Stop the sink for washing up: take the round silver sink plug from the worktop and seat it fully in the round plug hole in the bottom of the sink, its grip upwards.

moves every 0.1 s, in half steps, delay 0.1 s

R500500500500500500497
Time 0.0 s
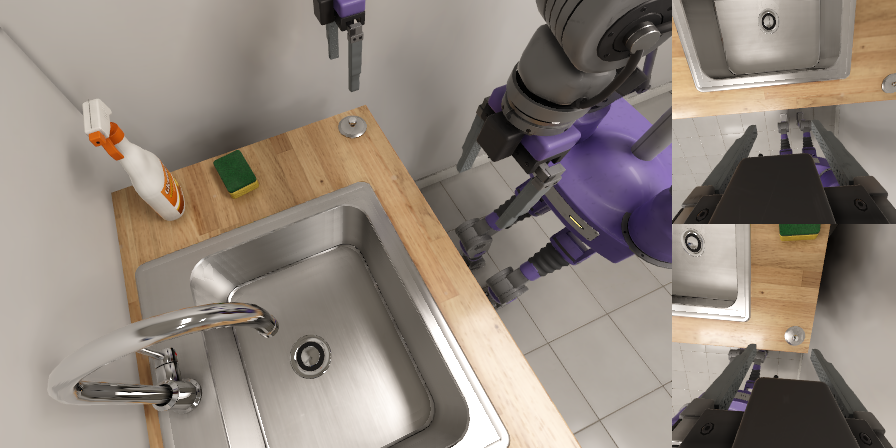C564 R498614383500600500460500592080e593579404 L543601310500600500460500592080e635575326

R502508504498500504500
R509520510496502508490
R517538519495504516500
R524556529492506527492
R528570534488508531500
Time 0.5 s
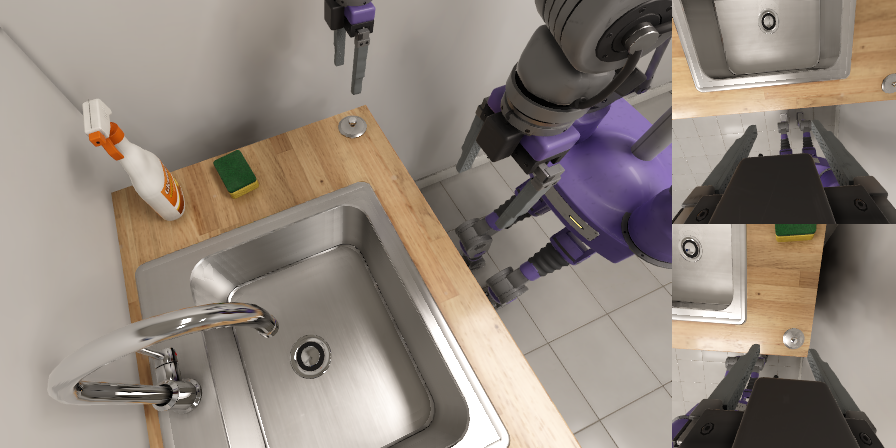C564 R500621386491600497462499592063e603573407 L543601310500600500460500592080e635575326

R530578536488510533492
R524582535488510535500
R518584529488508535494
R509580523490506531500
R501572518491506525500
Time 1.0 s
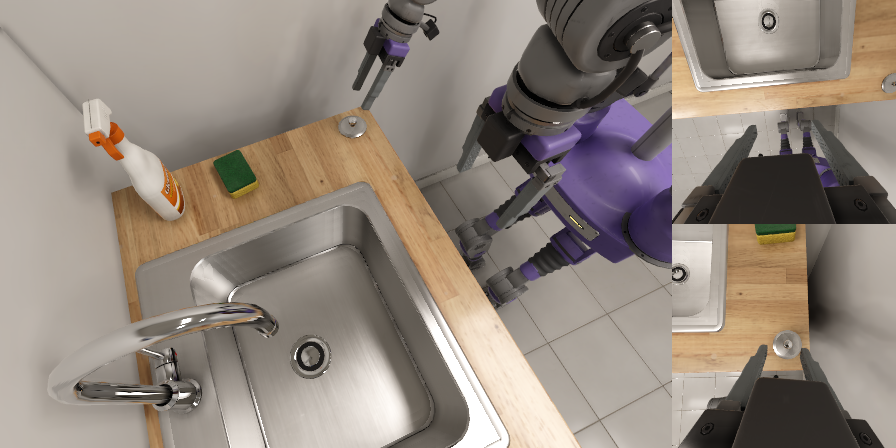C564 R507643394459590488470499595048e632565412 L543601310500600500460500592080e635575326

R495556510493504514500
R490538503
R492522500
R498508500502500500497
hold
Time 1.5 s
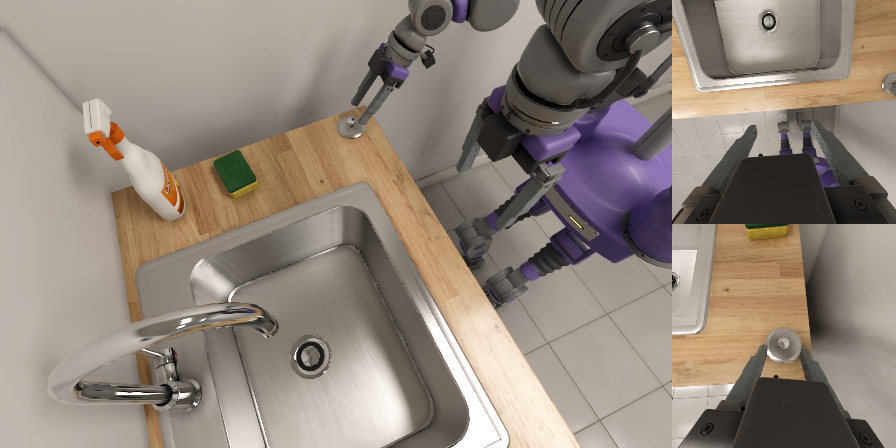C564 R505654396451586485472500596048e633565412 L543601310500600500460500592080e635575326

hold
hold
hold
R488500495
R475500489
R461502482
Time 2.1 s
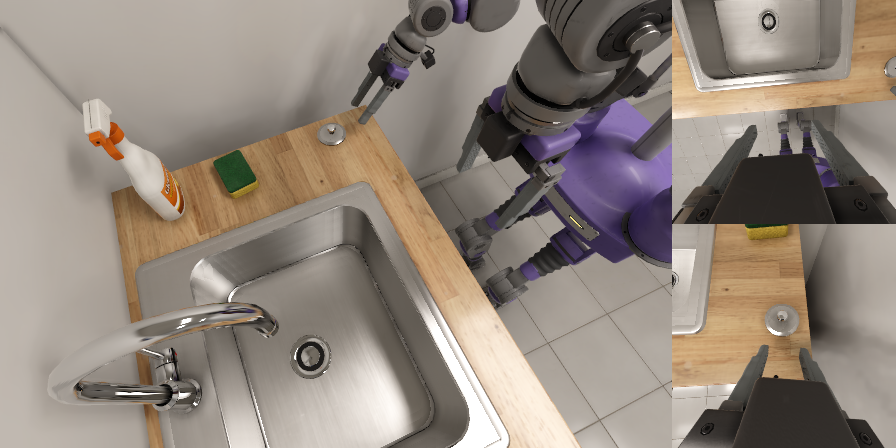C564 R504654396451586486472500596045e633565412 L543601310500600500460500592080e635575326

R449506479
R449514479
R457520483
R467524488
R477524491
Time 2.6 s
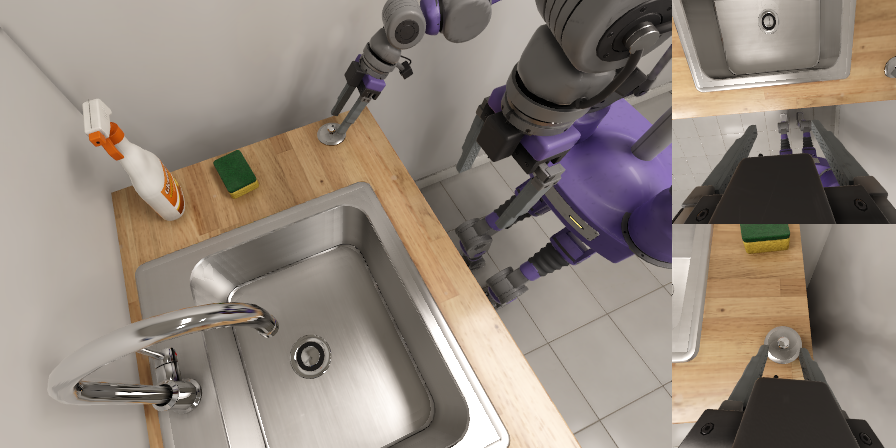C564 R492657391451586486472500596045e620567410 L543601310500600500460500592080e635575326

R486518495
R492512498
R498506498
R500502500
hold
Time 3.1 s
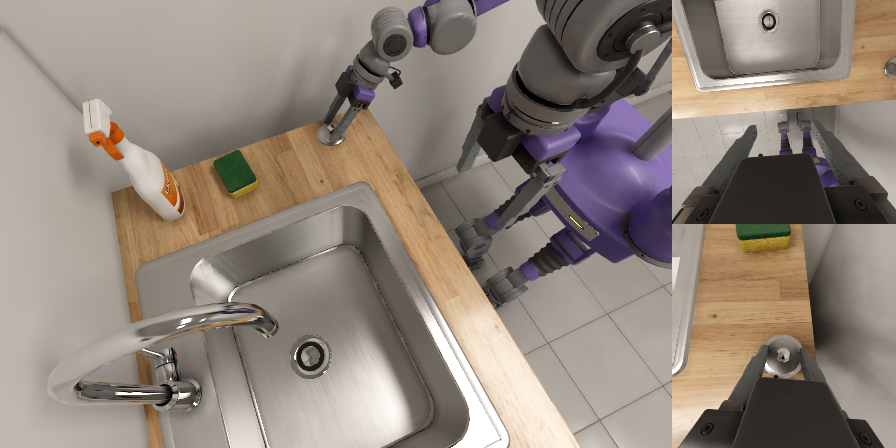C564 R489661390451586486472500596045e615568410 L543601310500600500460500592080e635575326

R500500500500500500460
R500500500500500500460
R500500500500500500460
R500500500500500500463
hold
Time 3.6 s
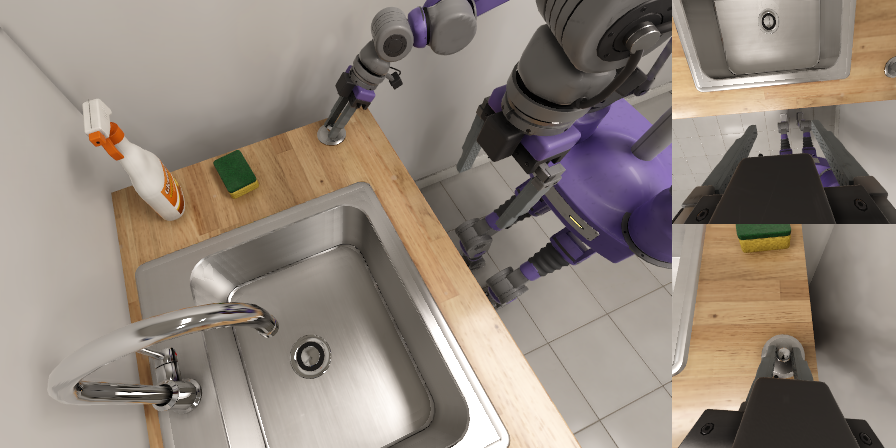C564 R489661390451586486472500596020e615568410 L543601310500600500460500592080e635575326

hold
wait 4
R498486496
R495470488500496500500
R490456465500494500500
R480446441500492500500
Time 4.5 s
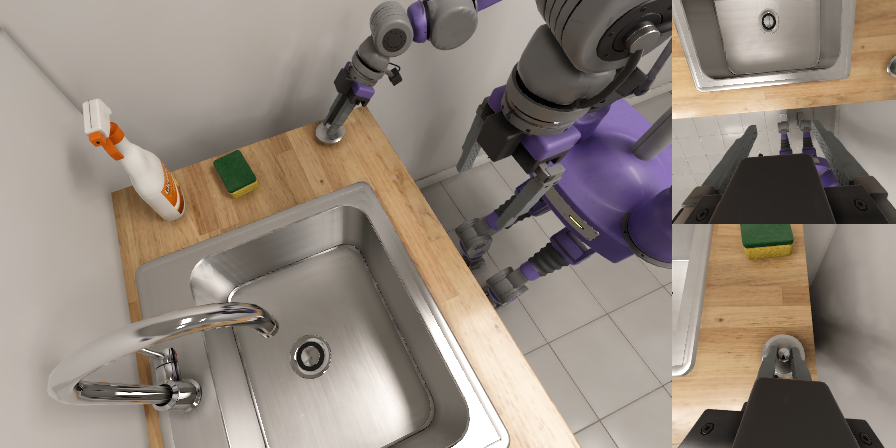C564 R488657388451586485470500595019e615568410 L543601310500600500460500592080e635575326

R473450419500490500500
R472460405498488500500
R472472397498488502500
R474480395500488502500
R478490393500488500500
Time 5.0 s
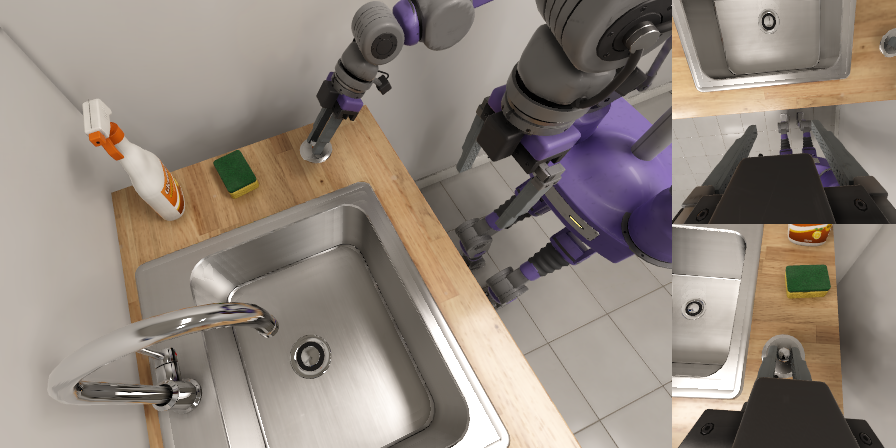C564 R481646364453586480461500592019e609570406 L543601310500600500460500592080e635575326

R480500393498488500500
R482508393498488500500
R484514393500488500500
R488520393500488500500
R490528394498488502500
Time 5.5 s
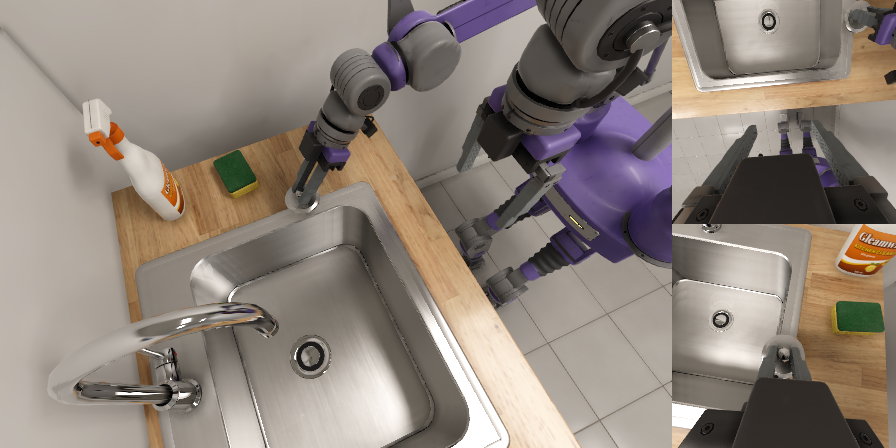C564 R476647334456586475451500587019e597578397 L543601310500600500460500592080e635575326

R492534396498488502500
R494538398500490500500
R496544400500490500500
R500550404500488500500
R502556408500488500500
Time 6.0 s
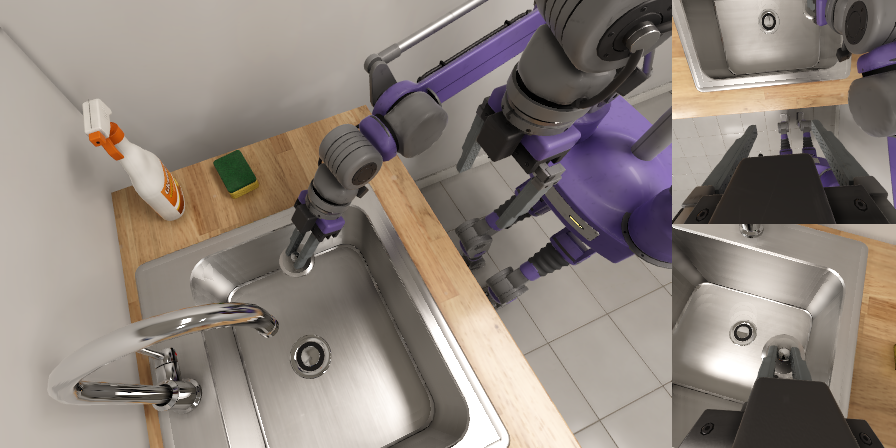C564 R474658306458586471442500582019e587590384 L543601310500600500460500592080e635575326

R505560410498488500500
R507566413498488500500
R507570417500490500500
R509574423500494500500
R510576433
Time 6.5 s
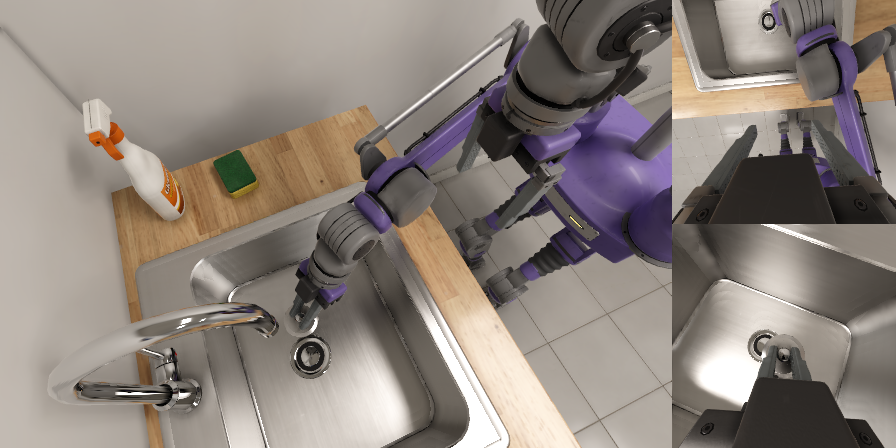C564 R476676282461586466434500575019e580607371 L543601310500600500460500592080e635575326

R511570447500498500500
R508560461
R505544478
R503530490
R502514496
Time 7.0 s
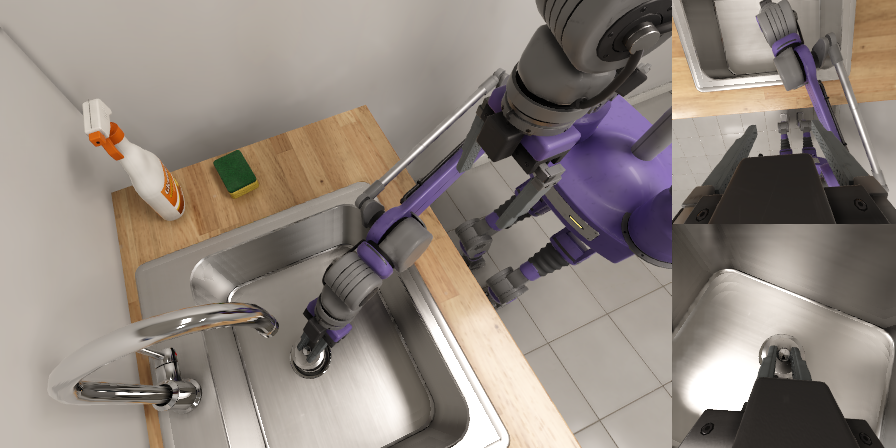C564 R478692271462586466433500575019e577622363 L543601310500600500460500592080e635575326

hold
hold
R500512500
R500524500
R498532500
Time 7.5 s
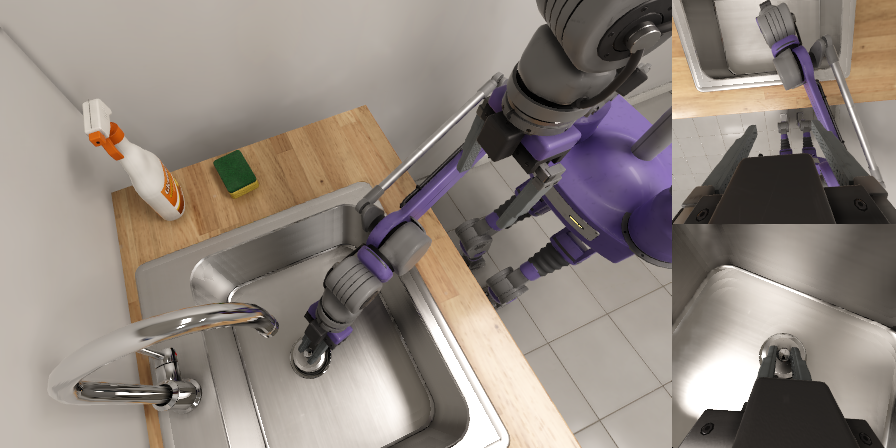C564 R478695271462586466433500575019e577624362 L543601310500600500460500592080e635575326

R498534500
R500530500
R500524502
R500520500
R500520500
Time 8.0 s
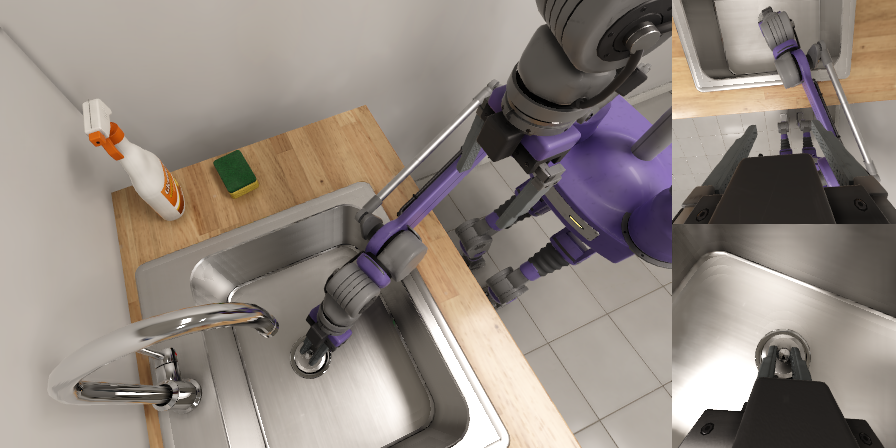C564 R478703271462586466433500575019e576627362 L543601310500600500460500592080e635575326

R500518498
R498522498
R496526498
R496528496
R496528496
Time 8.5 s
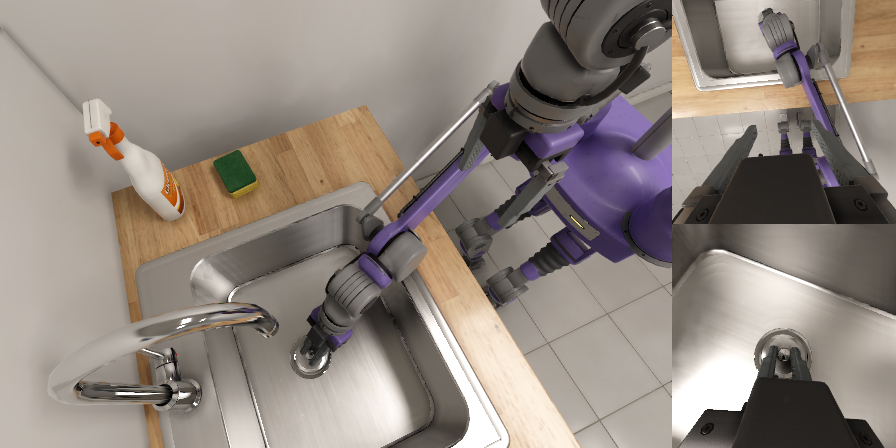C564 R478704271461585465433500575019e576628362 L543601311500600500460500592080e635574326

hold
hold
R498514498
R500502500
R500498500
hold
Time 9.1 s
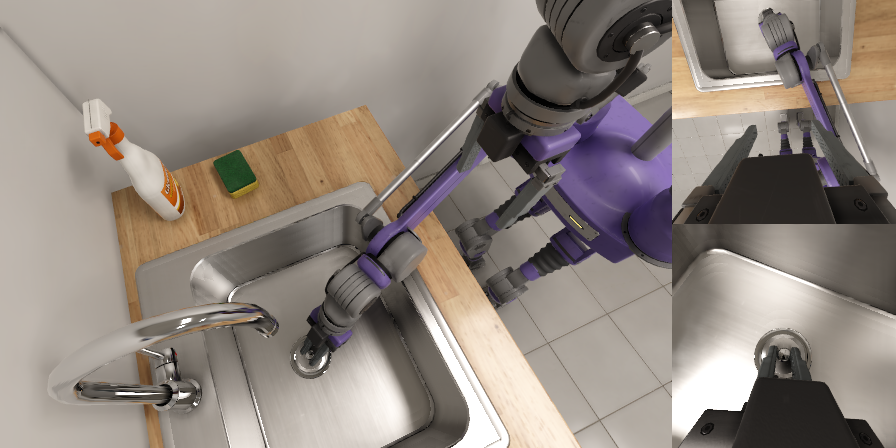C564 R478704271461586466433500575019e576627362 L543602310500600500460500592080e635575326

hold
R500498500500500500515
hold
hold
hold
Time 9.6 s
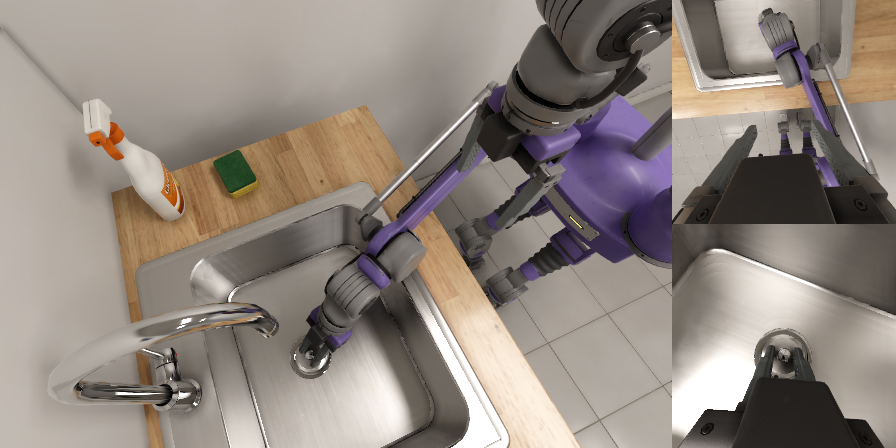C564 R478704271461586466433500575033e576628362 L543601310500600500460500592080e635575326

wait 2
R500496500
R500486502
R500472504500500500504
R498456508
R495438516500500500509
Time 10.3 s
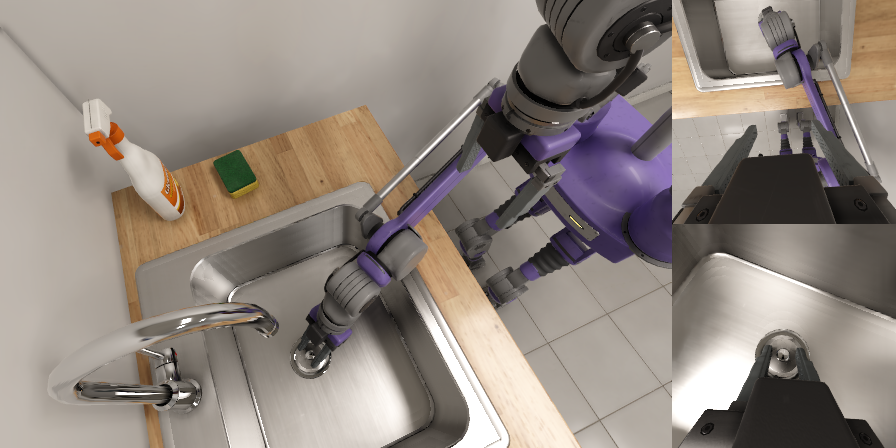C564 R478700271461586466433500575034e576626362 L543601310500600500460500592080e635575326

R492424529
R488418537500500500503
R487416543
R485416549
R483420551
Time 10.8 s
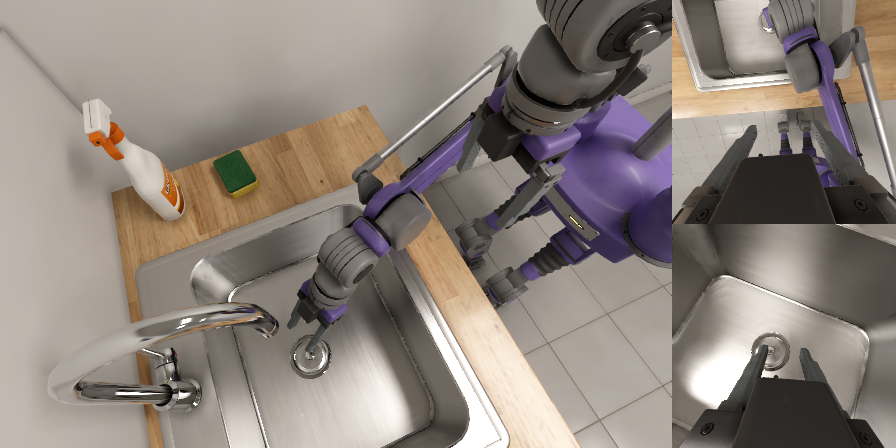C564 R475680279462586466433500575046e578614368 L543601310500600500460500592080e635575326

R485432547
R486444541
R490458531
R493472520
R497486512
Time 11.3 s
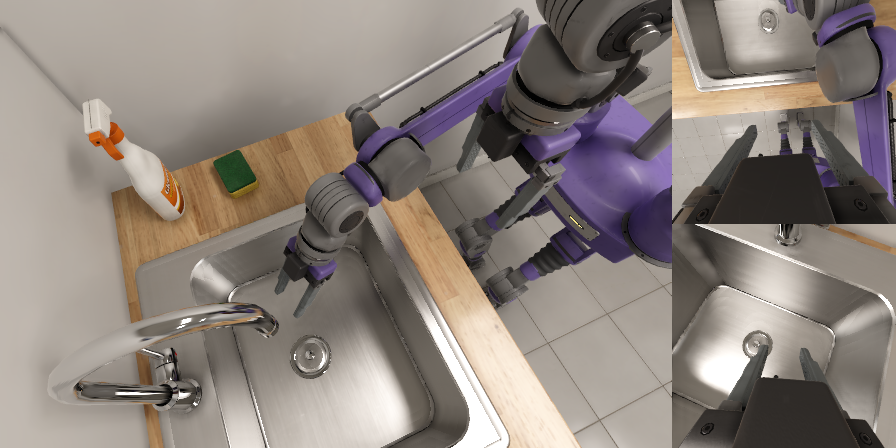C564 R472663291462586466433500575046e579605374 L543601310500600500460500592080e635575326

hold
R500500500
hold
hold
R500500500
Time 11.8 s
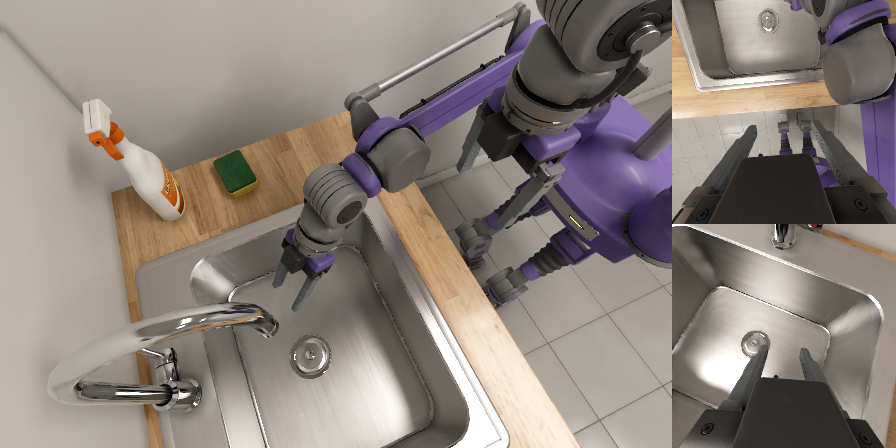C564 R471661293461586466433500575046e579604375 L543601310500600500460500592080e635575326

hold
hold
hold
hold
hold
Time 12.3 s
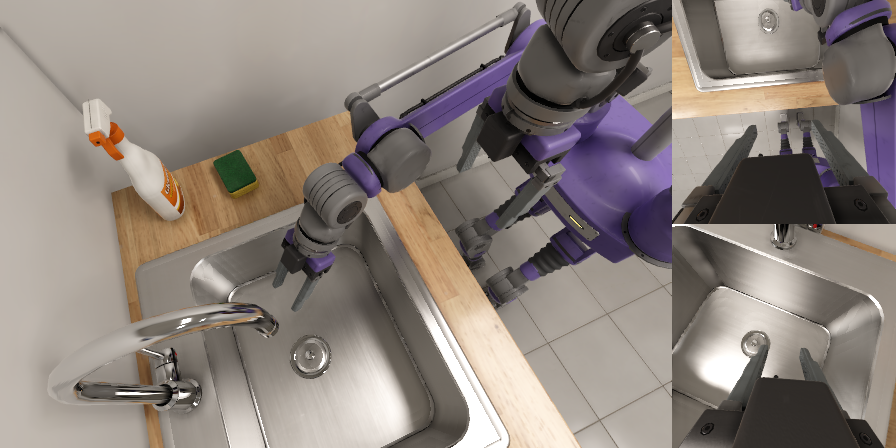C564 R471661293461586466433500575046e579604375 L543601310500600500460500592080e635575326

done
